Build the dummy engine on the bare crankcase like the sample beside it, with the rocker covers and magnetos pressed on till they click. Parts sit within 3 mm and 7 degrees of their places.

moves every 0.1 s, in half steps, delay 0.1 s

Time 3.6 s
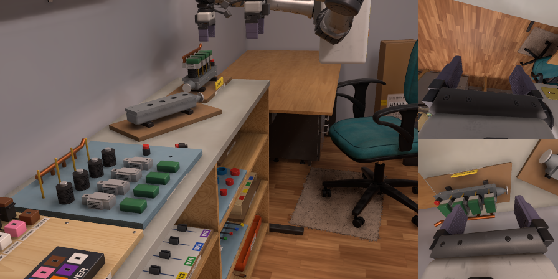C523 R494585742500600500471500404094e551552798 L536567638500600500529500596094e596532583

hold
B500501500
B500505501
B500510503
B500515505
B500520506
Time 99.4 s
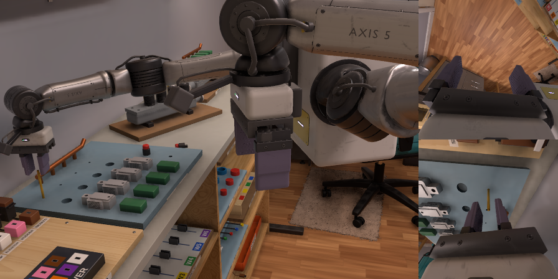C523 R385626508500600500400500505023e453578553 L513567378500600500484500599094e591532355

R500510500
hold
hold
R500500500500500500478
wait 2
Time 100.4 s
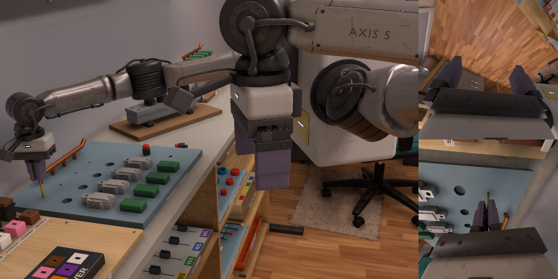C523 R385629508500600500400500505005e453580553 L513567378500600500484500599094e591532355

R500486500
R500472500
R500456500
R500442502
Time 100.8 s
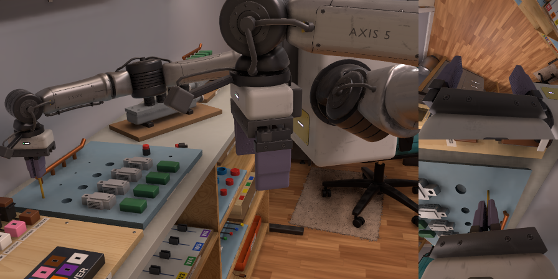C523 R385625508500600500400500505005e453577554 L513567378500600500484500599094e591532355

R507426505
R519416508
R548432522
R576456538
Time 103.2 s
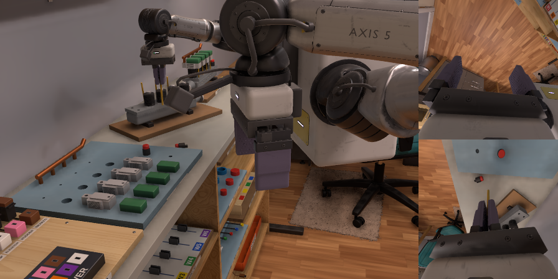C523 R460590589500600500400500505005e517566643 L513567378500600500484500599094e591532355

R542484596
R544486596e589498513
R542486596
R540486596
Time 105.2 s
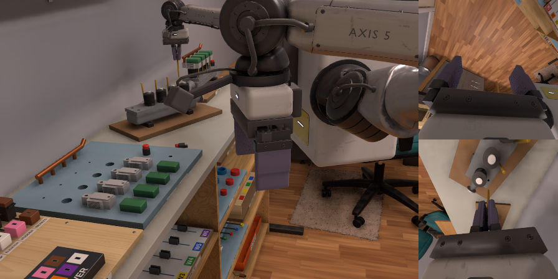C523 R465596685500600500400500505005e536559647 L513567378500600500484500599094e591532355

R498540498
R498526500
hold
R500504500
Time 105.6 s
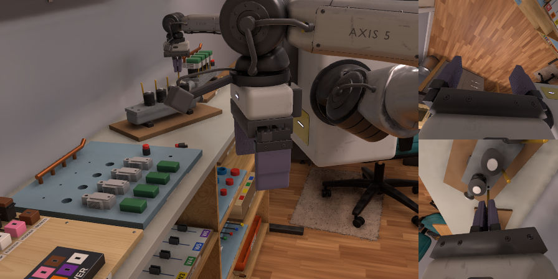C523 R465605684500600500400500505005e537559647 L513567378500600500484500599094e591532355

hold
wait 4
R500502500
R500506500
R500510500
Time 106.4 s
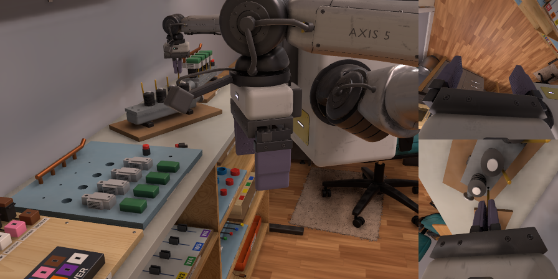C523 R465606684500600500400500505005e537559647 L513567378500600500484500599094e591532355

R500510498
R498510498
R500510500
R500510500
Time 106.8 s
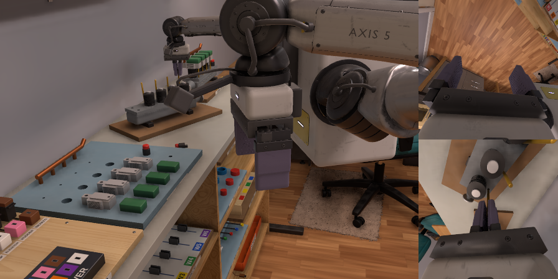C523 R465609684500600500400500505005e537559647 L513567378500600500484500599094e591532355

R500510500
R500510500
R500510500
R500510500
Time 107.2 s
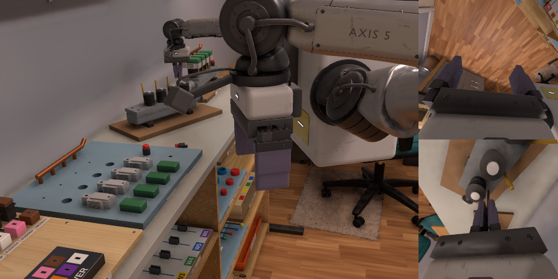C523 R465611684500600500400500505005e537559647 L513567378500600500484500599094e591532355

R500510500
R500508500
hold
hold
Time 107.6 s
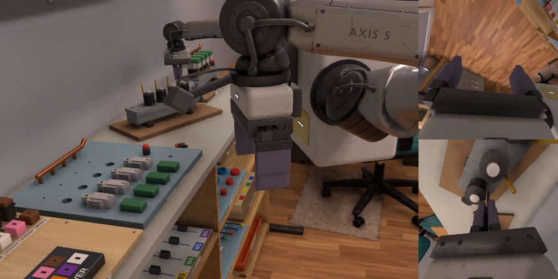C523 R465613684500600500400500505005e537559647 L513567378500600500484500599094e591532355

hold
R500500500500500500515
hold
hold
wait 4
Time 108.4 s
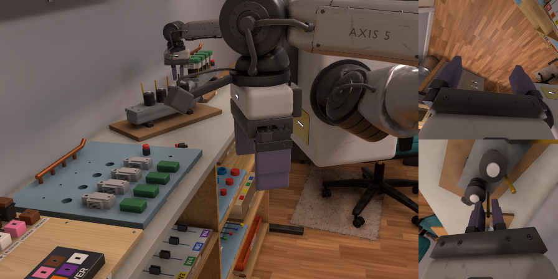C523 R465613684500600500400500505020e537559647 L513567378500600500484500599094e591532355

hold
R500494500
R500482500
R500466498500500500539
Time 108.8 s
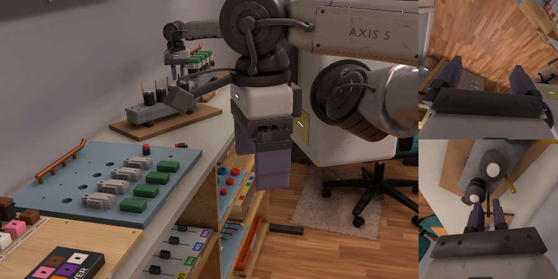C523 R465612684500600500400500505020e537559647 L513567378500600500484500599094e591532355

R500450496
R501458474500498500500
R502480438500496500500e528488501
R505502412500496500500e536484500
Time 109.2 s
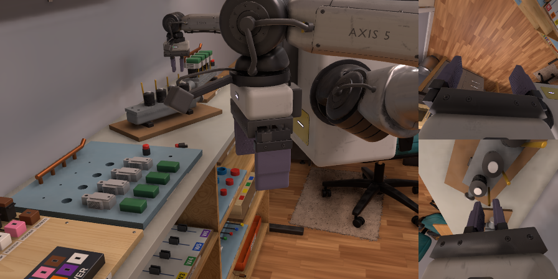C523 R465604682500600500400500504020e539558647 L513567378500600500484500599094e591532355

R506514402500496500500e536482499
R506524400498496500500e526490499
R504532400498496500500
R506538400498496500500
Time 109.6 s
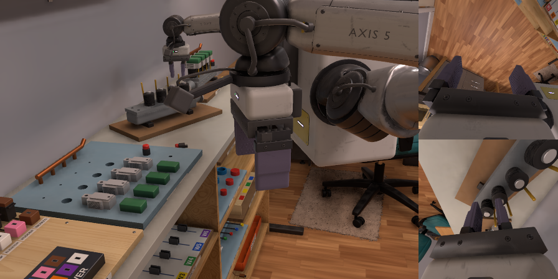C523 R466606662500600501400500501033e546555647 L513567378500600500484500599094e591532355

R506540402498496500500
R506540402500494500500
R504540402
R504540402498496500500
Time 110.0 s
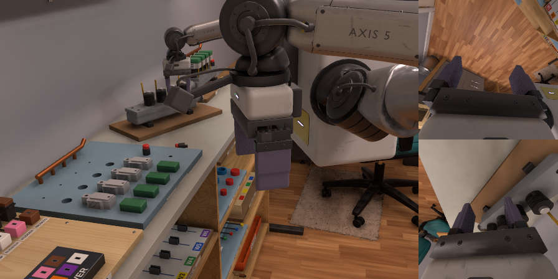C523 R467614640500600501400500497059e547553647 L513567378500600500484500599094e591532355

R506540404498496500500
R506540404498494500500
R504538404
R505536408500496500500
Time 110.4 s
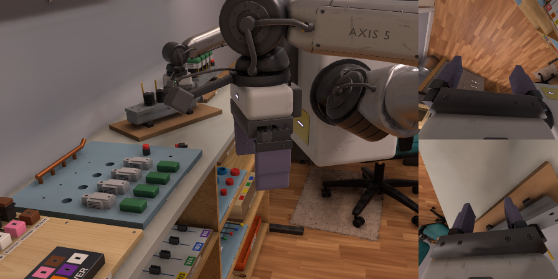C523 R469623618500600500400500494059e542556647 L513567378500600500484500599094e591532355

R505534414500496500500
R505530428500496500500
R503524442
R501516456500498500500
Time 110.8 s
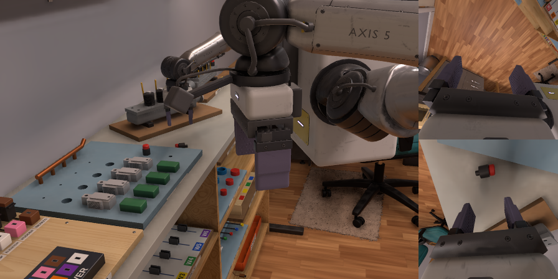C523 R470630600500600500400500491059e533562647 L513567378500600500484500599094e591532355

R502510470
R500506484
hold
hold
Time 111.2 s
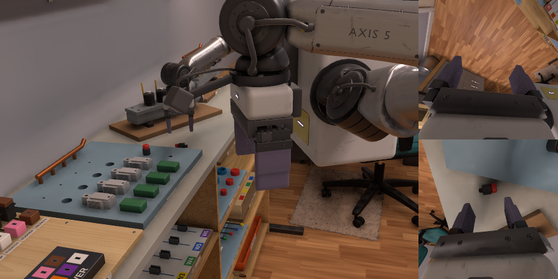C523 R470633593500600501400500490059e528566646 L513567378500600500484500599094e591532355

hold
hold
R500500500
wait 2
R500512500498500500493
R500524498
R500536498
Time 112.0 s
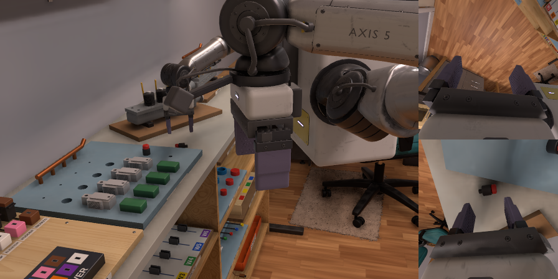C523 R470634593500600500400500490059e528566646 L513567378500600500484500599094e591532355

R500544498
R500546498
R500542498
R500532500
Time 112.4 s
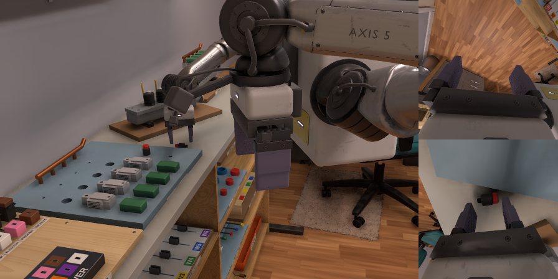C523 R470643592500600500400500490052e526569646 L513567378500600500484500599094e591532355

R500522500
hold
R500502500
R500500500500500500460
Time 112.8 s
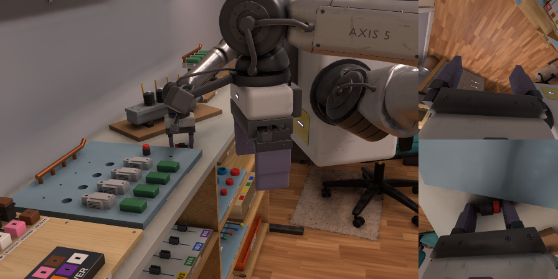C523 R470648592500600500400500490052e524571645 L513567378500600500484500599094e591532355

R500500500500500500460
R500500500500500500460
hold
R500500500500500500460
R500500500500500500460
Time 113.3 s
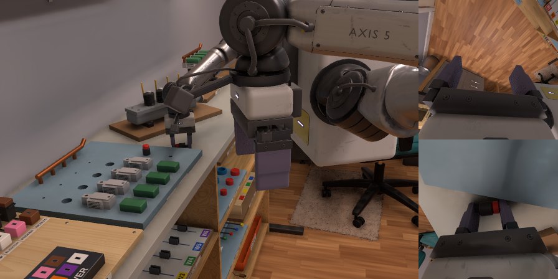C523 R470648592500600500400500490041e524571645 L513567378500600500484500599094e591532355

R500498500
R500486500
R500474500
R500468500500504500500
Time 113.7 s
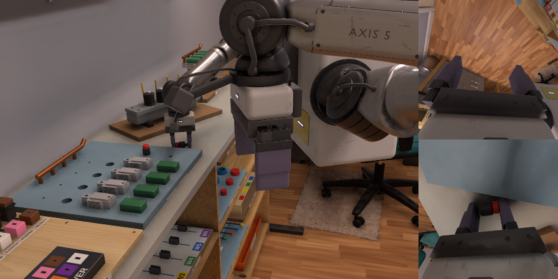C523 R470646592500600500400500490040e525571645 L513567378500600500484500599094e591532355

R500466500500510500500
R500472500500520500500
R500480500500528500500
R499488496500532500500
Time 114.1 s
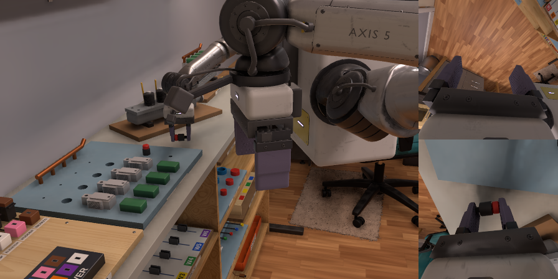C523 R470640592500600500400500501040e526568646 L513567378500600500484500599094e591532355

R499494492500534500500
R502498486500536500500
R502500484500536500500
R500502484500536500500
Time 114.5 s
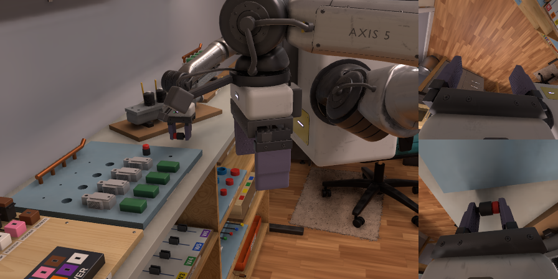C523 R470638590500600500404500527040e526569646 L513567378500600500484500599094e591532355

R500502484500536500500
R502502482500534500500
R502502482500534500500
R500502482500536500500
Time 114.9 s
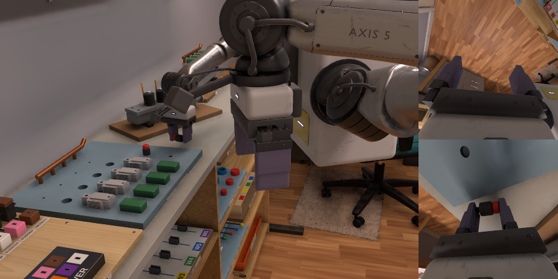C523 R471639586500600500415500552040e524571645 L513567378500600500484500599094e591532355

R500502484500536500500
R502502484500536500500
R502502482500536500500
R500502482500536500500
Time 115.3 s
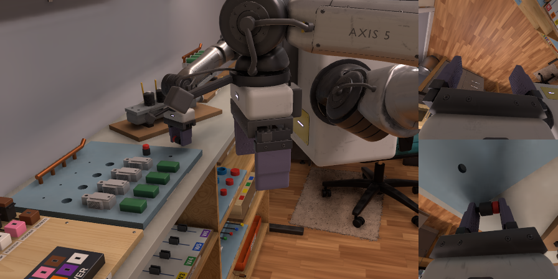C523 R471639582500600500432500574040e521573644 L513567378500600500484500599094e591532355

R500502484500536500500
R500502484500534500500
R502502484500534500500
R502502484500532500500
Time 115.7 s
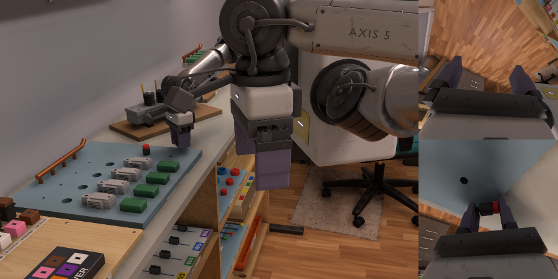C523 R471640579500600500455500589040e518576643 L513567378500600500484500599094e591532355

R501504488500528500500e488502497
R499504492500522500500
R499502494500518500500
R501506494500512500500
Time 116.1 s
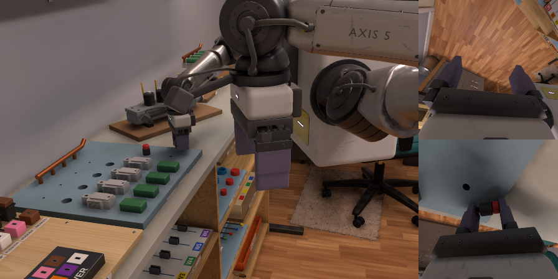C523 R471641576500600500473500596040e516577643 L513567378500600500484500599094e591532355

R501508494500506500500
R500512496
R500512498
R500508500
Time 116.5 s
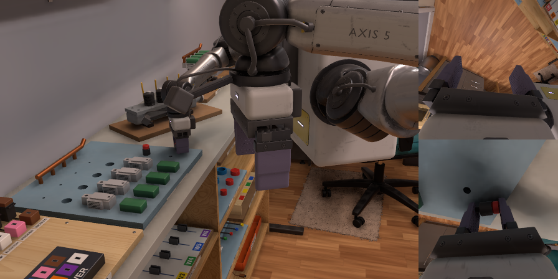C523 R471643575500600500477500597040e515578642 L513567378500600500484500599094e591532355

hold
hold
R500500500500500500510
hold
hold
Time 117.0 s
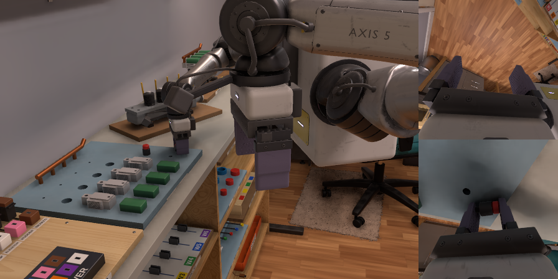C523 R471643575500600500477500597040e515579642 L513567378500600500484500599094e591532355

hold
R500498500
R500488500
R500476500
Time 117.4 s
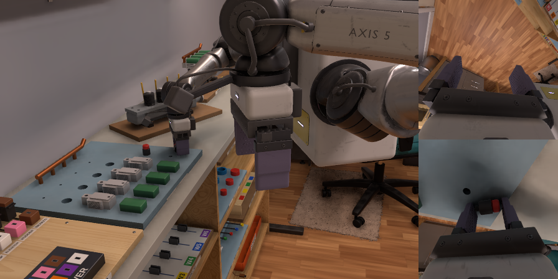C523 R471643575500600500477500597050e515579642 L513567378500600500484500599094e591532355

R500470500500496504500
R498472500497490508500
R498478500497482512500
R496484500494476515494
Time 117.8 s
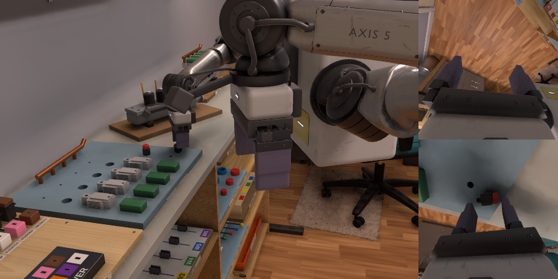C523 R471637575496600499472500596050e517576643 L513567378500600500484500599094e591532355

R496486498494472517500
R498488498492472519500
R496488500490470519500
R496490501490470519500
